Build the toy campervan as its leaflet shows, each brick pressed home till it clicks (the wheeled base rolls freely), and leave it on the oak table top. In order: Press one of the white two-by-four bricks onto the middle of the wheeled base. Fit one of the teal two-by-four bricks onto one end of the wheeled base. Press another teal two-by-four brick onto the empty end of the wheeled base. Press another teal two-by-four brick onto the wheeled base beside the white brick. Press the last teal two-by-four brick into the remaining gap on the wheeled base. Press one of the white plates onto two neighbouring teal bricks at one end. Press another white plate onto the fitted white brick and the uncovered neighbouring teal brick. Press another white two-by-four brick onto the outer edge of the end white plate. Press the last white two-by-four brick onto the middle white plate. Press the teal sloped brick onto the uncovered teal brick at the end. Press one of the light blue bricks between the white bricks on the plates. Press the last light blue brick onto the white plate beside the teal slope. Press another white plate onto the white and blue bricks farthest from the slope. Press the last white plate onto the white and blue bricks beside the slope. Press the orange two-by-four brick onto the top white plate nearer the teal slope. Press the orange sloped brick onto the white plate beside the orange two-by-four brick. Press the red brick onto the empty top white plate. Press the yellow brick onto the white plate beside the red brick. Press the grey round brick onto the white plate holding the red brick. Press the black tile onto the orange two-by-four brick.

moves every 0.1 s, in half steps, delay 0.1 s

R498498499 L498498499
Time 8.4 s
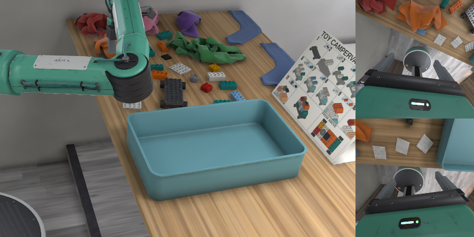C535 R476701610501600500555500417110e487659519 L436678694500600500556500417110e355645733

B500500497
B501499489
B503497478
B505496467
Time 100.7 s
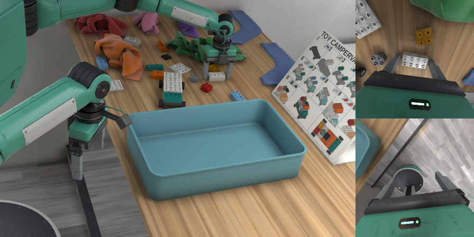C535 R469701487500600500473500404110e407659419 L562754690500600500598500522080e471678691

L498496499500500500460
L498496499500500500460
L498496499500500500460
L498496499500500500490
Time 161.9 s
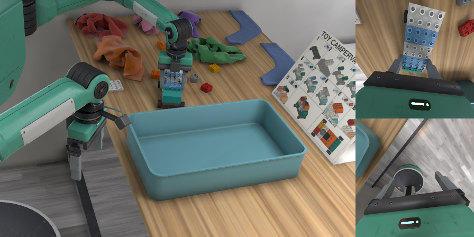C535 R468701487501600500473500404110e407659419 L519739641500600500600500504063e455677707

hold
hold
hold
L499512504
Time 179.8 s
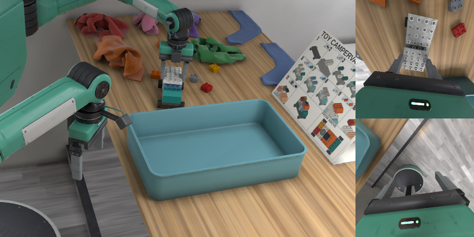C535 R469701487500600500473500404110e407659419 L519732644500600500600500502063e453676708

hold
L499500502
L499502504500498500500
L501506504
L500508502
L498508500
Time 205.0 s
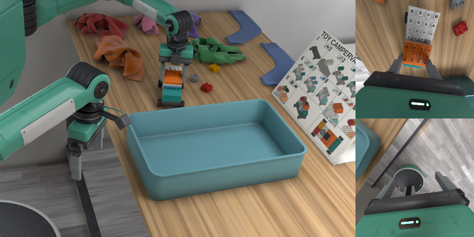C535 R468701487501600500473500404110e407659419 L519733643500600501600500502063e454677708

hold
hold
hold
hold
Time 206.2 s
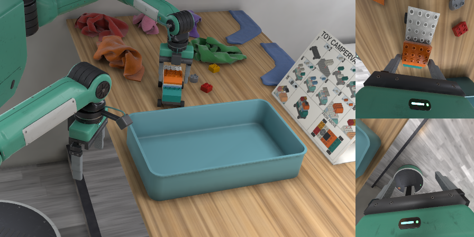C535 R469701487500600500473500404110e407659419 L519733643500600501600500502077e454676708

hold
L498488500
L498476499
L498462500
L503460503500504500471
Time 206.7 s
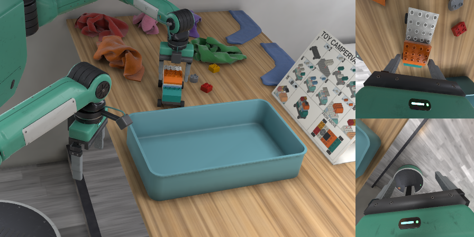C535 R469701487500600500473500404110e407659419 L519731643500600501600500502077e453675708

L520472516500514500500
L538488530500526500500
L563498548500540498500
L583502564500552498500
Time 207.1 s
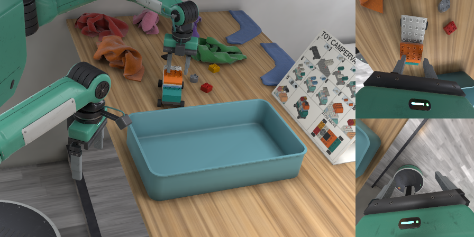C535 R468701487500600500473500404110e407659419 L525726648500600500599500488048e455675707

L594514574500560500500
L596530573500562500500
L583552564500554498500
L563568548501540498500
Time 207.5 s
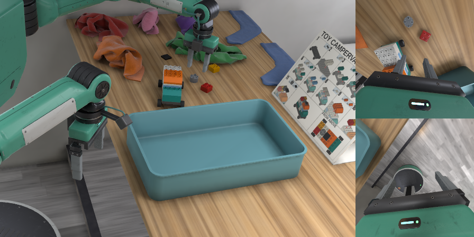C535 R469701487500600500473500404110e407659419 L545730663499600500586501448048e462677701

L536572530501524498500
L516564515501512498500
L503542503e508510492
L498520500e507498494
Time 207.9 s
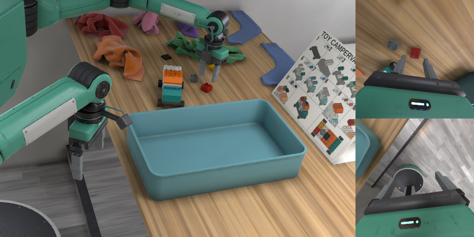C535 R469701487500600500473500404110e407659419 L552743668499600500577501436048e464680698

L498504499e505498495
L498500499
hold
hold
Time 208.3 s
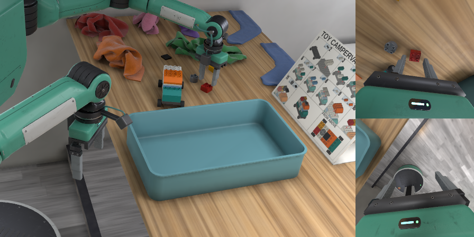C535 R469701487500600500473500404110e407658419 L552746668500600500577500436048e465680698

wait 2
L498496499
L497496497
hold
L498496499
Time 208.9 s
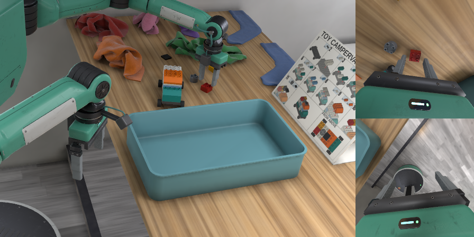C535 R469701487500600500473500404110e407659419 L552746668500600500577500436048e465680698

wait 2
L498504500
L498512500
L498520499
L498524499
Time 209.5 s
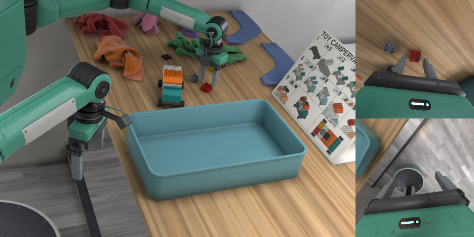C535 R469701487500600500473500404110e407659419 L552748668500600500577500436048e465681698

L498520499
L498514499
L498506499
hold
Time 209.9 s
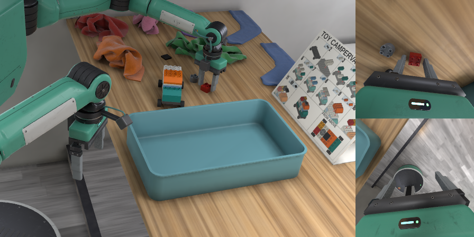C535 R469701487500600500473500404110e407659419 L552753668500600500577500436048e465682697

hold
L498496499500500500460
L498496499500500500460
L498498499500500500460
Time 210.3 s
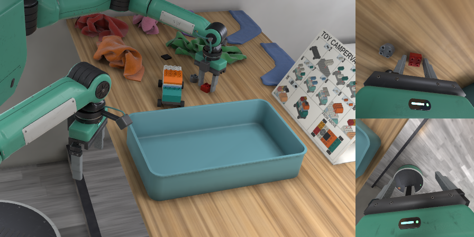C535 R469701487500600500473500404110e407659419 L552753668500600500577500436031e465682697

L498498499500500500490
L498498500500500500490
L498498500500500500490
hold
L498498499
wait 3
L498492499
L498482499
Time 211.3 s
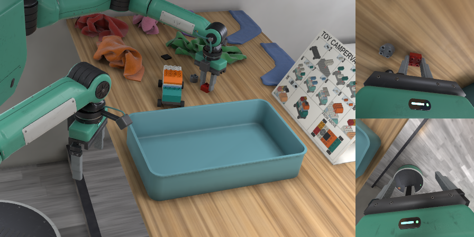C535 R469701487500600500473500404110e407659419 L552753668500600500577500436030e465682697

L496458499
L492434500500496498500
L475416500500488500500
L454410499500476500500
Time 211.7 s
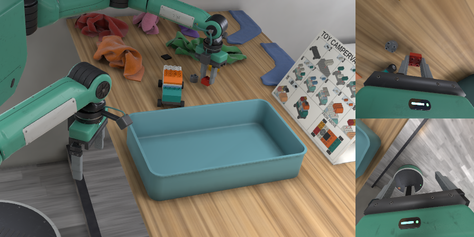C535 R469701487500600500473500404110e407659419 L551743668500600500578500437030e464680699

L427422495500462500500
L404442494500448502500
L390468496500440502500
L388486496499440502500
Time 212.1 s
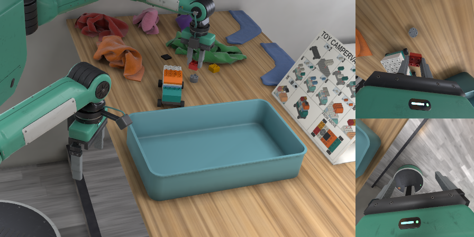C535 R468701487500600500473500404110e407659419 L532729667501600501595500469030e450676710

L400496495499446502500
L420498495499458502500
L450502496500472502500
L475502498500486502500
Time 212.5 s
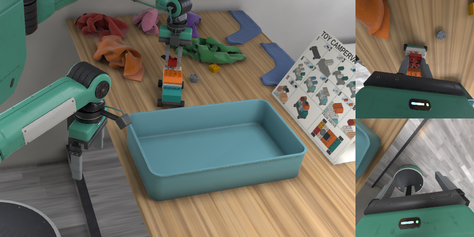C535 R468701487500600500473500404110e407659419 L516728667500600500600500499030e438676717

L489502498
L496500499500498500500
L498498499
hold
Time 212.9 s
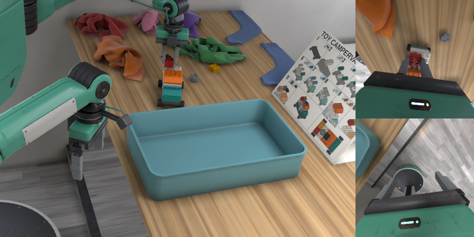C535 R469701487500600500473500404110e407659419 L515729667500600500600500502030e438676717

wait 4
L498502499
L498508499498500499500
L498508499
L498506499
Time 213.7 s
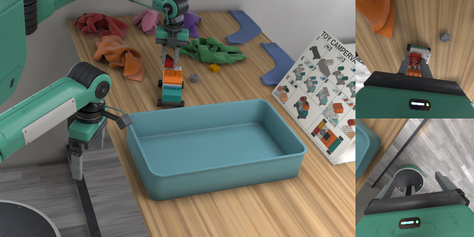C535 R469701487500600500473500404110e407659419 L515730666500600500600500502030e437676717

L496502499
L494500499
L494500499
L494500499
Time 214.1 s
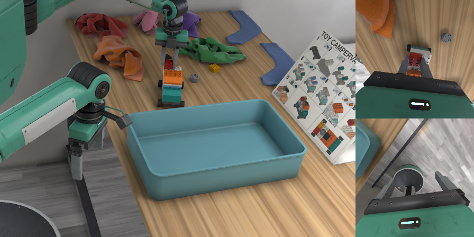C535 R469701487500600500473500404110e407659419 L515731666500600499600500502030e437676717

L496508499
L498518499
L497524497
L498524499
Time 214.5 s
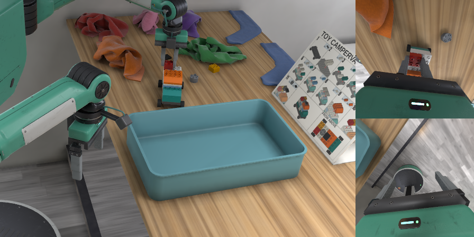C535 R468701487500600500473500404110e407659419 L515732666501600499600499502030e437676717

hold
L498526500
hold
L497526503
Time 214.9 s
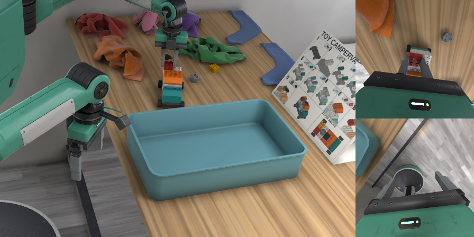C535 R468701487501600500473500404110e407659419 L515732666501600500600499502030e437676717

hold
hold
hold
L497512503
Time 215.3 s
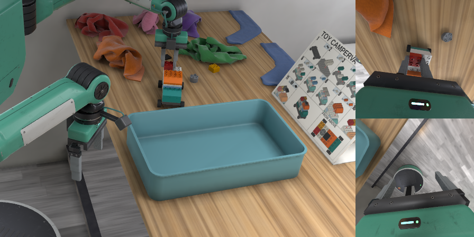C535 R468701487500600500473500404110e407659419 L515732666501600500600499502030e437677717

L497500503499500502515
L496498501
hold
L496494499
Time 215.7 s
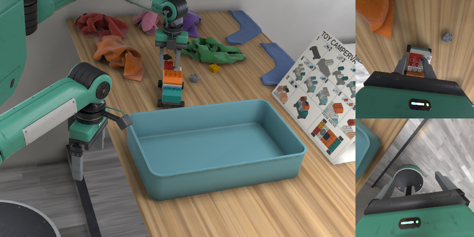C535 R469701487500600500473500404110e407659419 L515732666500600499600500502045e437677717

hold
hold
hold
hold
hold
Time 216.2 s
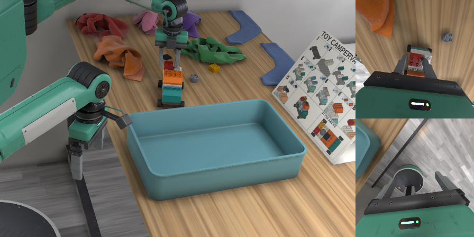C535 R469701487500600500473500404110e407659419 L515732666500600499600500502045e437677717

L498488499
L500476498
L503468503502498500500
L511470510502496500503
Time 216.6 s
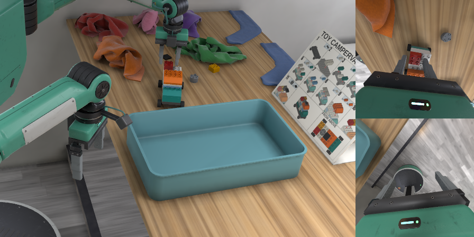C535 R469701487500600500473500404110e407659419 L515728666500600499600500502045e437676717

L531480527500488500500
Re502500501 L554490546500478500500e526492488
L575498564500470500500
L588498575501466498500
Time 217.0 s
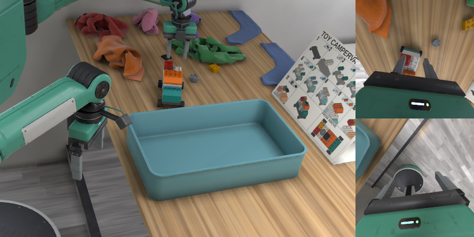C535 R469701487500600500473500404110e407658419 L526725676500600499599500516048e442675715

L594500580502464500500
L596498582502462500500
L596498582502462500500
L594500580501464498500
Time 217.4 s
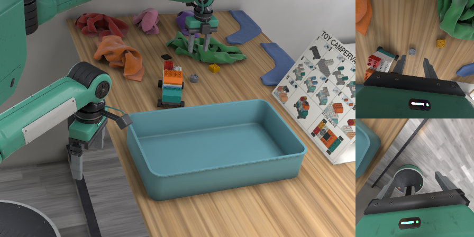C535 R469701487500600500473500404110e407658419 L543726691499600499592501539048e451675710

L583512570501468498500
L566530558501474498500
L542554539503482497500
L521568520503490497500
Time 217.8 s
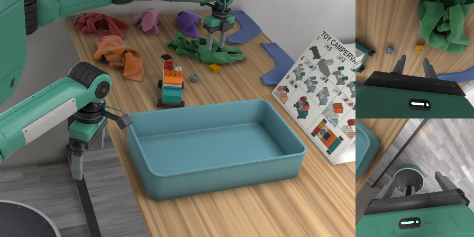C535 R469701487500600500473500404110e407658419 L559731705499600499582501558048e465676697

L506570507
L500562500
L498540499e508512490
Re504502501 L498518499500500500500e510502491
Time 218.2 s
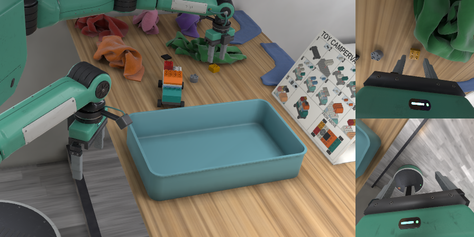C535 R469701487500600500473500404110e407658419 L561745706500600500580500560048e469681694

L498504499
hold
hold
hold
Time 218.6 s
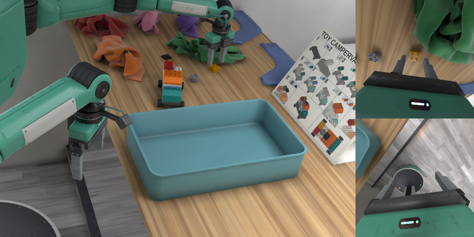C535 R469701487500600500473500404110e407659419 L561746706500600500580500560048e469681693

L496504499
L496512499
L496520499
L498522499
L498520499
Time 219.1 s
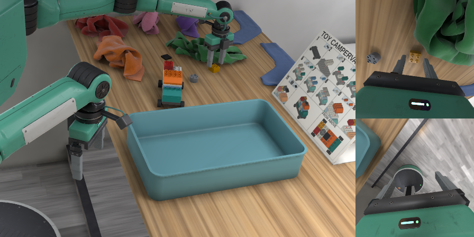C535 R469701487500600500473500404110e407659419 L561750706500600500580500560048e469683693

L498512499
L496504499
hold
L498498499
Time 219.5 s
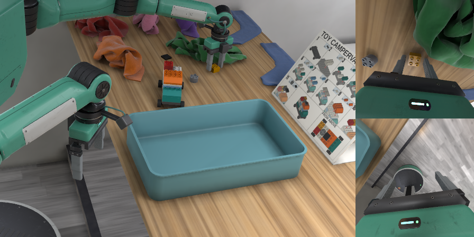C535 R469701487500600500473500404110e407659419 L561753706500600500580500560048e470684693

L498498499500498500460
L497498497500498500460
L498496499500500500464
L498496499
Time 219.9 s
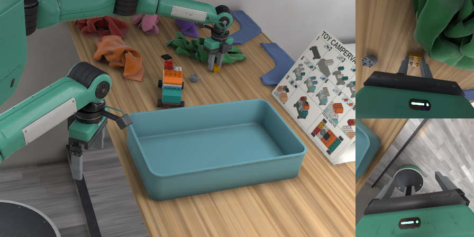C535 R469701487500600500473500404110e407659419 L561753706500600500580500560030e470684692

hold
hold
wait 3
L498488499
L498476499
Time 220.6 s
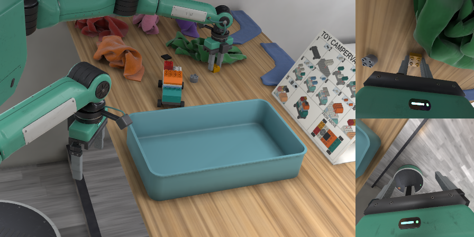C535 R469701487500600500473500404110e407659419 L561753706499600500580501560030e470684692

L496450499
L496424499
L495404497
L490398492500496500500
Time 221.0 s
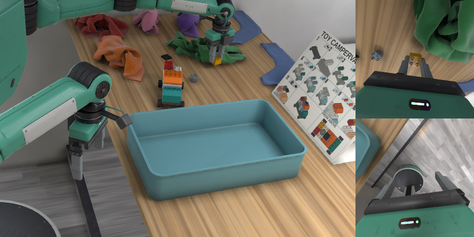C535 R469701487500600500473500404110e407659419 L561741706500600500580500560030e469680694

L473410476500484500500
L457430457500470500500
L437456435500456502500
L420480416500446502500
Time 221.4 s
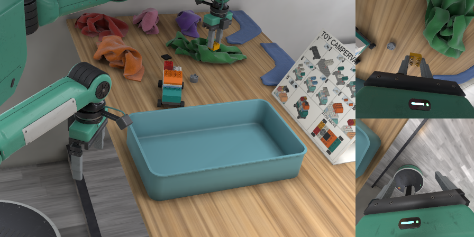C535 R469701487500600500473500404110e407659419 L553724698500600500566500575030e460674702

L412494408499440502500
L409498405499438502500
L411500406499438502500
L412500408499440502500
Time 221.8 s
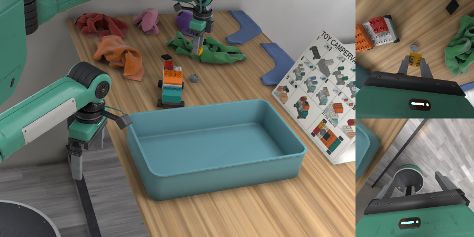C535 R468701487500600500473500404110e407659419 L536723679500600501529499596030e449675711

L426500423499448502500
L443500442498460500500
L466506463498476500500
L483510481499488502500
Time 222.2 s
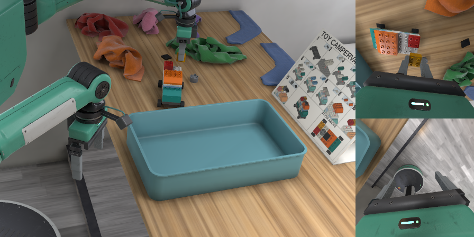C535 R468701487500600500473500404110e407659419 L524724667500600500500500600030e444675714

hold
L497502497500500500500
hold
hold
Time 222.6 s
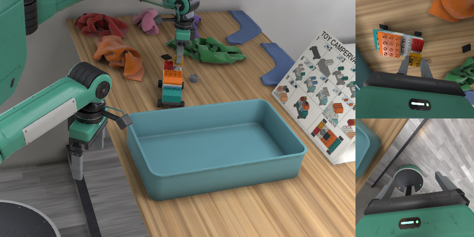C535 R469701487500600500473500404110e407659419 L523725666499600500498500600030e444676714

hold
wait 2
L496508501500500498500
L497518503501500496500
L494522501
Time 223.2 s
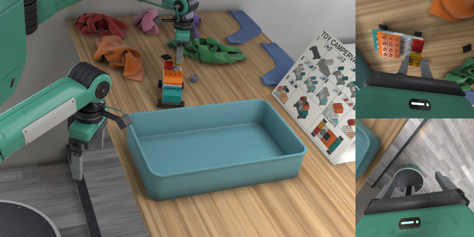C535 R469701487500600500473500404110e407659419 L523727666501600500498500600030e443676714

L494520499
L494516499
L496512499
L498514499
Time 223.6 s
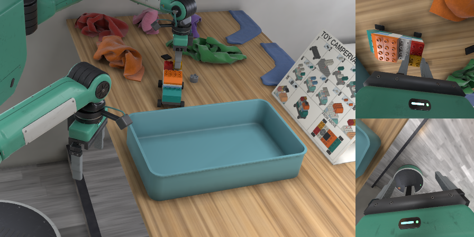C535 R469701487500600500473500404110e407659419 L523731666501600500498500600030e443676714

L498520499e506498499
L498528500e506500499
L499534502e506502499
hold
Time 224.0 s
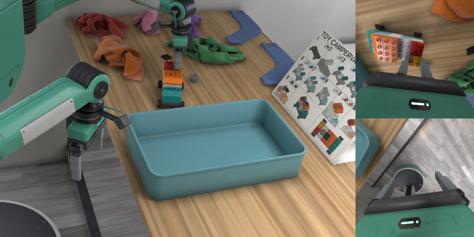C535 R468701487501600500473500404110e407658419 L523731666502600499499501600030e443676714

L497534505
hold
hold
hold
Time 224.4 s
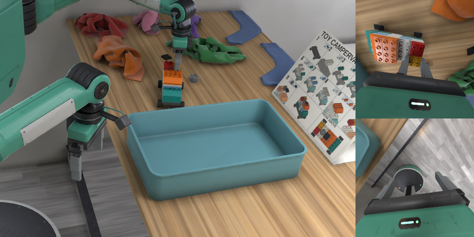C535 R468701487501600500473500404110e407659419 L523732666502600500499500600030e443676714

hold
L497512505
L497500505500500502515
L499498502
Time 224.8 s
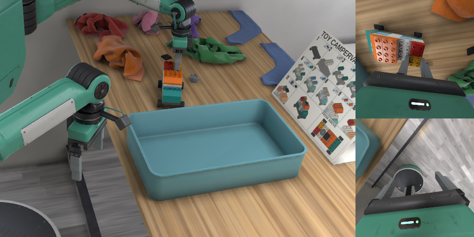C535 R469701487500600500473500404110e407659419 L523732666502600500499500600032e443676714

hold
L496494499
hold
hold
